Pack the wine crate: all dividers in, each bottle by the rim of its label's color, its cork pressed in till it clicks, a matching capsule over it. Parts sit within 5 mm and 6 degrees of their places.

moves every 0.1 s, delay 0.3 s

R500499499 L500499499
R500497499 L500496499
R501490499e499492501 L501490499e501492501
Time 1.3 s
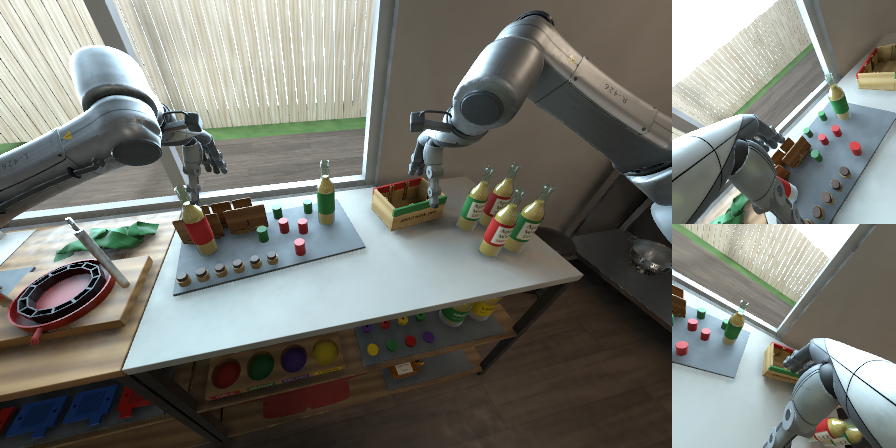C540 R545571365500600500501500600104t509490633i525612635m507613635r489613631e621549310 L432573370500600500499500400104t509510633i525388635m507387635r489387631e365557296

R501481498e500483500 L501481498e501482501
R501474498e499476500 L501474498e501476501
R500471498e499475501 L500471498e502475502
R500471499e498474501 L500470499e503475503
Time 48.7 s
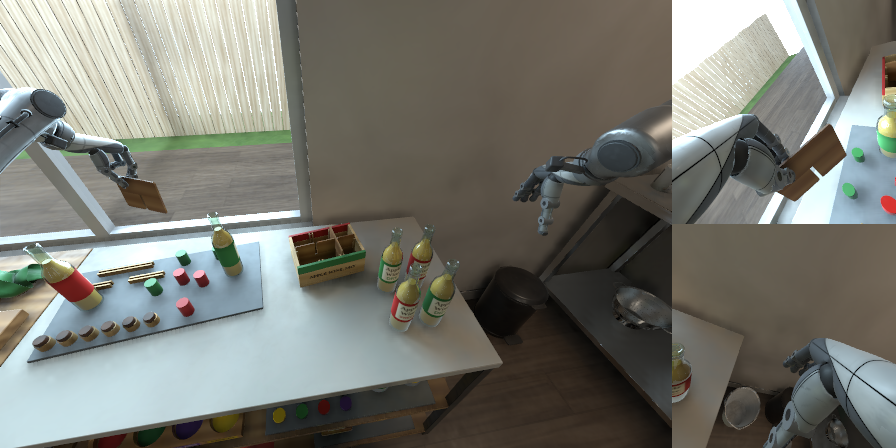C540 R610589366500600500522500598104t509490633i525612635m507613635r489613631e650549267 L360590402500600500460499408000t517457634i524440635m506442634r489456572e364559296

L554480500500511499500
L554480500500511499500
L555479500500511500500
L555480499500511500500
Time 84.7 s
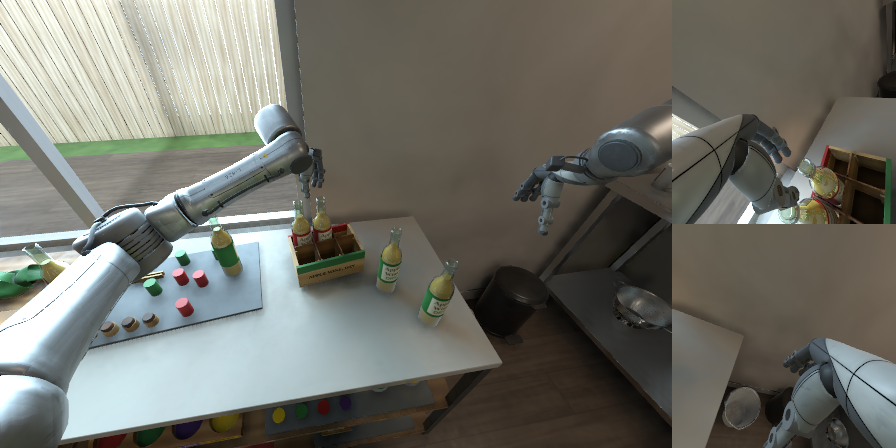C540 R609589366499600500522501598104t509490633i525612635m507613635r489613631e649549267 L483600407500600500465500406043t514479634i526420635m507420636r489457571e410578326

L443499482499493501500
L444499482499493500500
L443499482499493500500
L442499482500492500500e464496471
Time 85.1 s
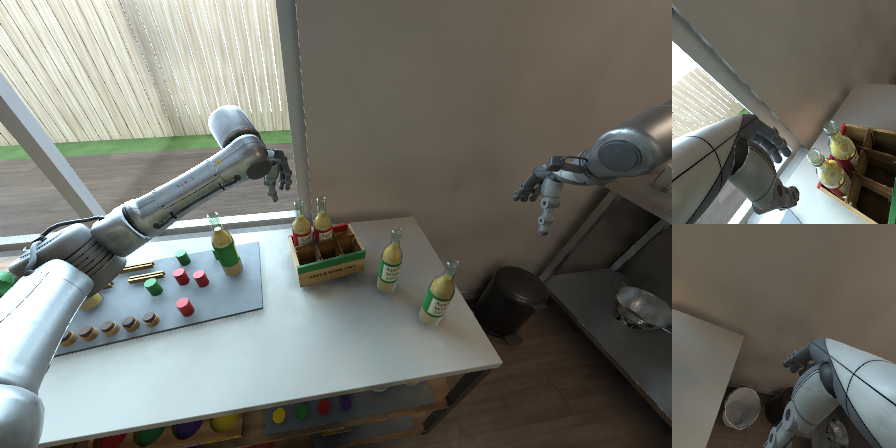C540 R609589366499600500521500598104t509490633i525612635m507613635r489613631e650549267 L461598401500600501476501403043t514479634i526420635m507420636r489457571e394579318

L443499482500492500500
L444499482499492500500
L444499482499493500500
L444498483499493500500
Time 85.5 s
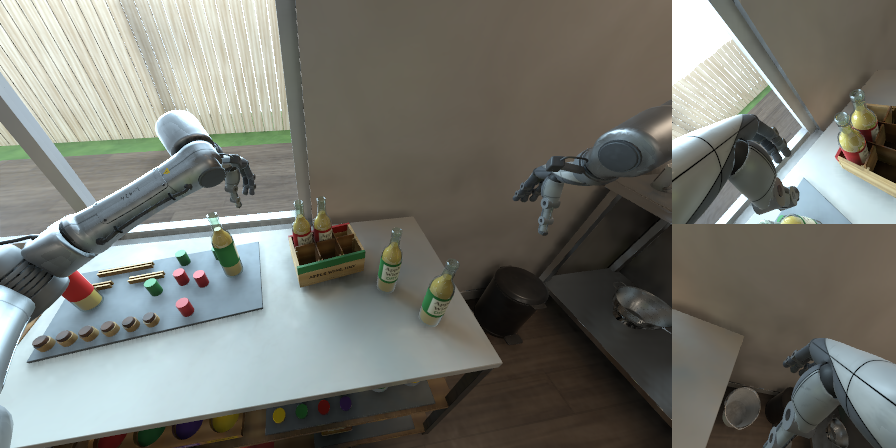C540 R610589366499600500521500598104t509490633i525612635m507613635r489613631e650549267 L435598393500600501488501401043t514479634i526420635m507420636r489457571e378579306

L444498482499492500500
L444498482500492501500
L444499482500492501500
L444498483500492500500
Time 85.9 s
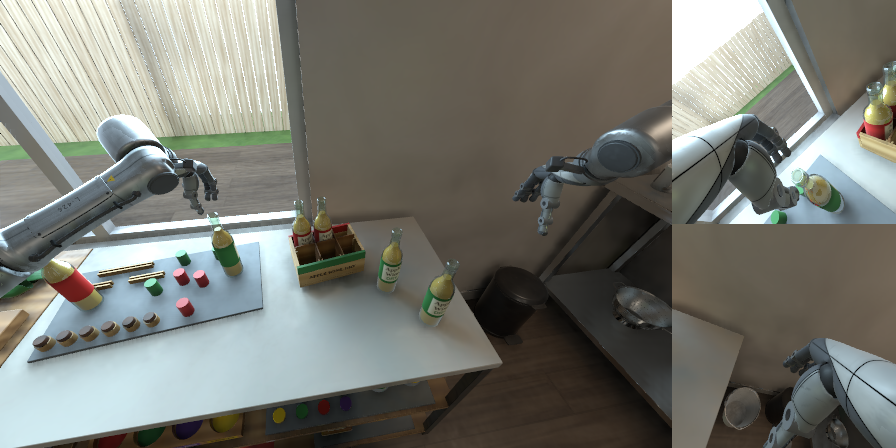C540 R610589366499600500521500598104t509490633i525612635m507613635r489613631e650549267 L412598386501600500498500400043t514479634i526420635m507420636r489457571e365577292

L445498483500492500500
L444498482500493500500
L445499482500493501500e486483470
L444498482500492501500
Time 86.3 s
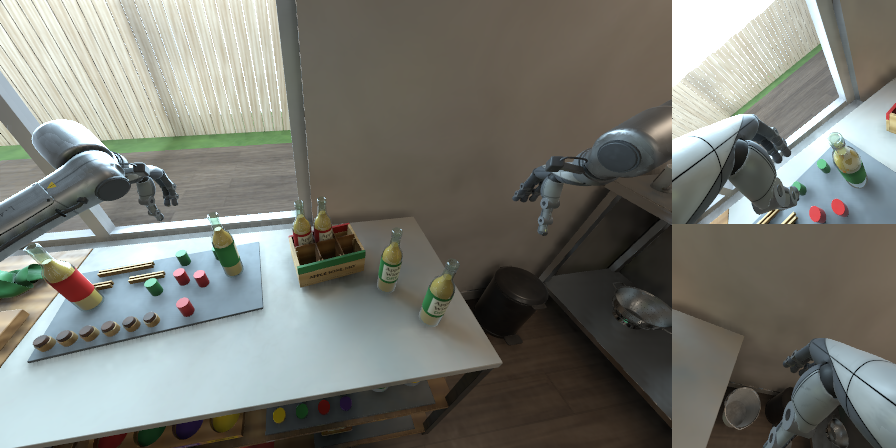C540 R610589366499600500521500598104t509490633i525612635m507613635r489613631e650549267 L392597380501600500508500400043t514479634i526420635m507420636r489457571e355572278

L445498482499492500500
L444498482499492500500
L445499482500492500500
L445499482500492501500
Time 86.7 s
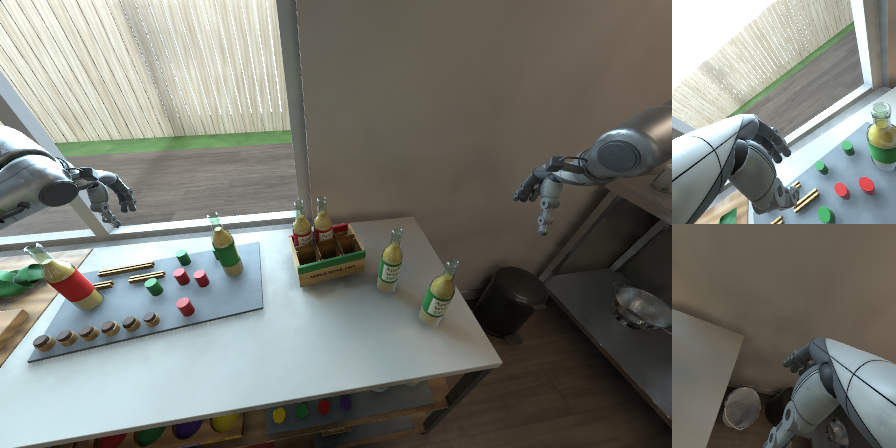C540 R610589366499600500521500598104t509490633i525612635m507613635r489613631e650549267 L369597373500600501519501402043t514479634i526420635m507420636r489457571e349565264

L445498481500492501500
L445498482500493501500
L447500482500493501500
L450503483500492500500
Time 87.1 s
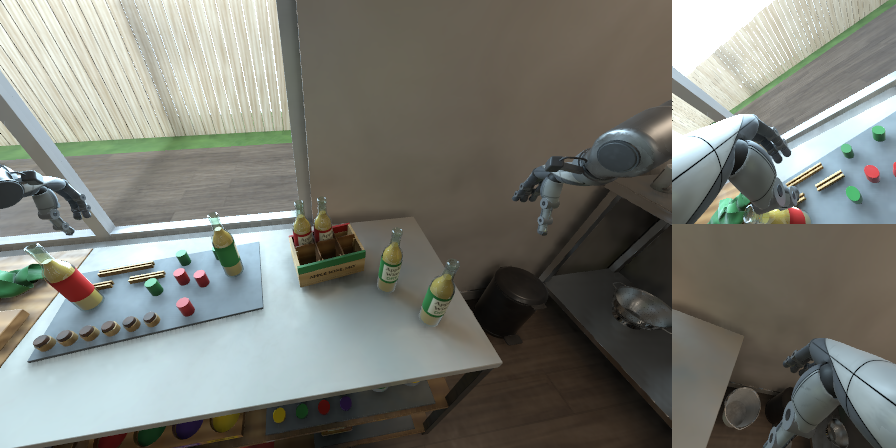C540 R610589366499600500521500598104t509490633i525612635m507613635r489613631e650549267 L344597366501600500531500405043t514479634i526420635m507420636r489457571e346559254

L461508487500493501500
L478515492
L491515496
L498508498
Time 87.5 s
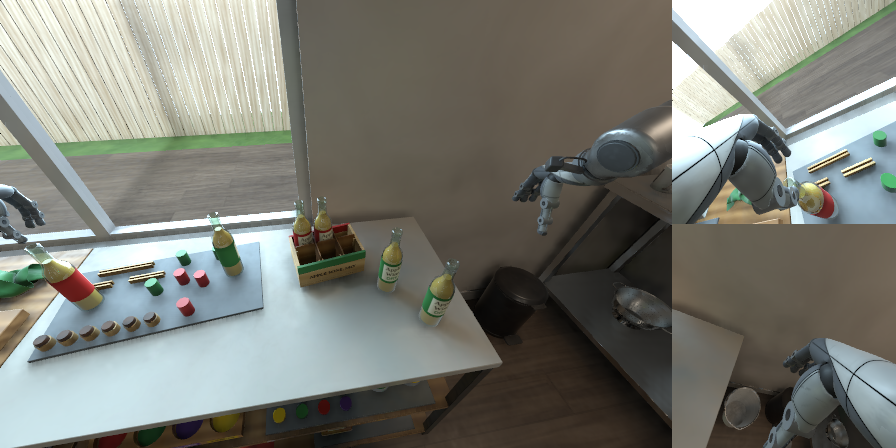C540 R610589366499600500521500598104t509490633i525612635m507613635r489613631e650549268 L322598359501600500541500409043t514479634i526420635m507420636r489457571e345555248

L501501498
L502499498500500500500
hold
hold
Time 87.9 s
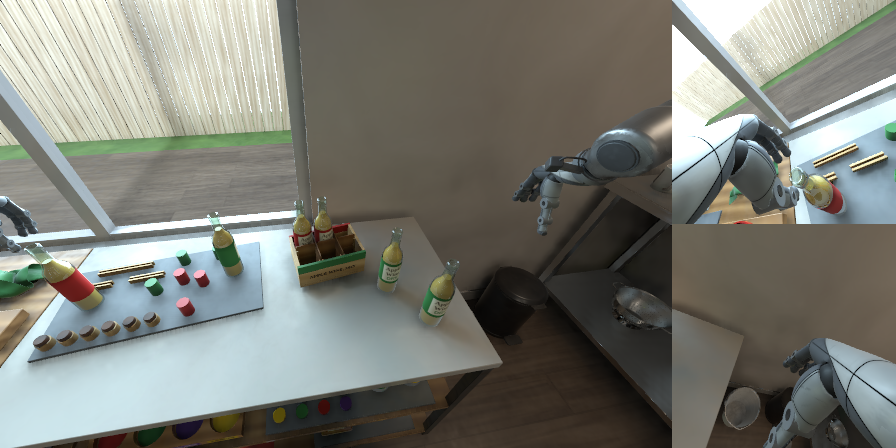C540 R610589366500600500521500598104t509490633i525612635m507613635r489613631e650549267 L318603358500600500542500409043t514479634i526420635m507420636r489457571e345558247

L501506499t500497500i500504500m500504500
L501514499t501495500i500505500m500505500
L501520499i500505500m500505500
L500520499t501496500i500505500m500506500
L500519498t500497500i500505500m500505500
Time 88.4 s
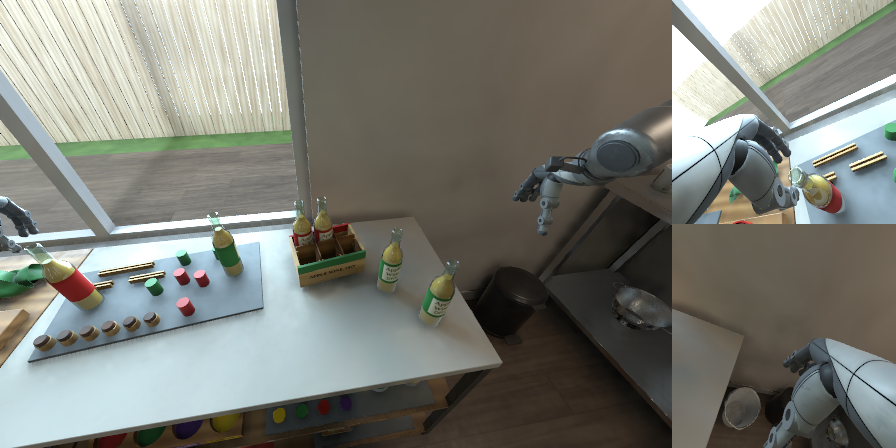C540 R610589366500600500522500598104t509490633i525612635m507613635r489613631e650549268 L318603358500600500542500409043t514479634i526420635m507420636r489457571e345558247

L501516498t500497500i500505500m500506500
L501509498t501497500i500506500m500506500
Lt501496500i500506500m500506500
Li499503500m500500499
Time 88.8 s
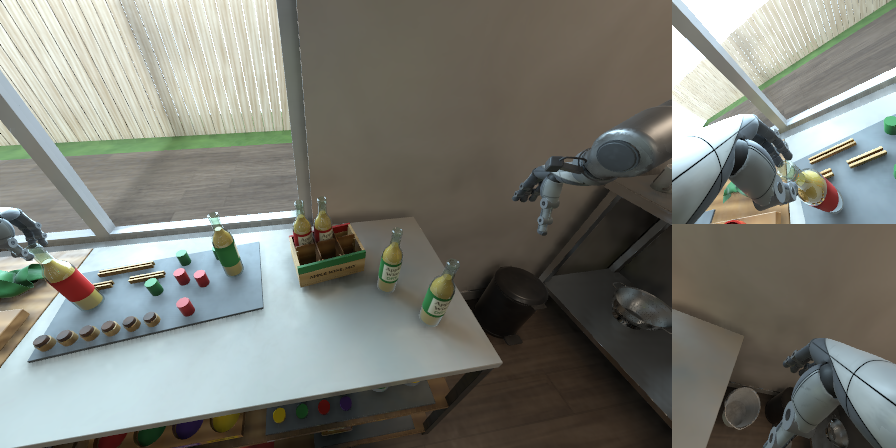C540 R610589366500600500522500598104t509490633i525612635m507613635r489613631e650549267 L318612358500600500542500409029t515473634i526427636m507428636r489457571e346563247

Lt500494499i499503499m500503498
Lt502481495i498509497m500509496r500500497
Lt503472490i498515495m499515494
Lt502478493i498512496m499511496r500500497
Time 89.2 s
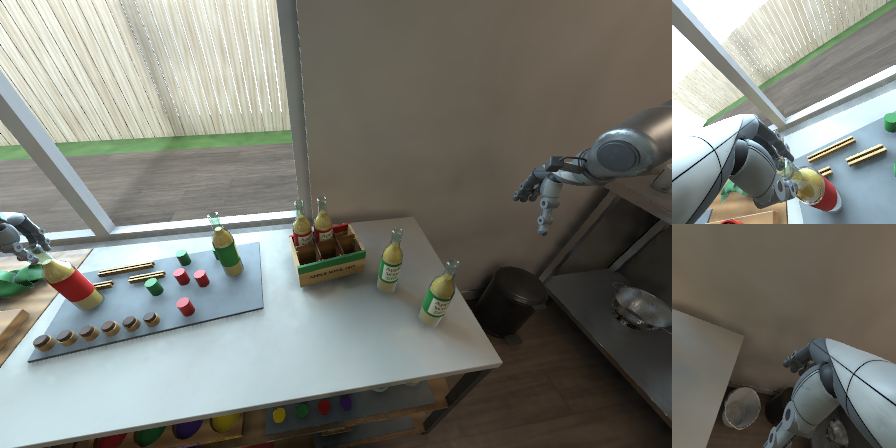C540 R610589366500600500522500598104t509490633i525612635m507613635r489613631e650549268 L318614358500600500542500409023t515471634i526432636m507432636r489457571e346565247

L501499499t502477492i498514495m499512495r500500497
Lt502476492r500500497
Lt502476491r500500497
Lt502475491i497515495r500499497
Lt502474491m500512495r500499497
